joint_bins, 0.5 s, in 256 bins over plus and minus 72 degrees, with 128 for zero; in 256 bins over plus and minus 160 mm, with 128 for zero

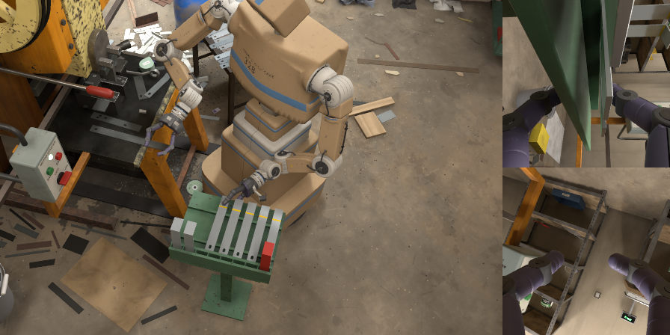R joints 52 28 -89 109 46 -65 -71, 532 -117 107, 90 12 -42, -28 90 -34, 42, tips 0 -30 146, 0 29 146. L joints 18 22 -82 82 73 -12 -150, 461 204 1, 100 -2 -6, 6 0 100, 31, tips 0 24 146, 0 -24 147. Torso joints 321. Base. Camera 1111 885 1655, -42 -37 -83, -71 70 5

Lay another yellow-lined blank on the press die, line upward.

128 128 128 128 128 128 128 85 128 128 128 128 128 128 127 125 129 121 127 131 132 42 128 127 129 128 128 128 128 128 128 128
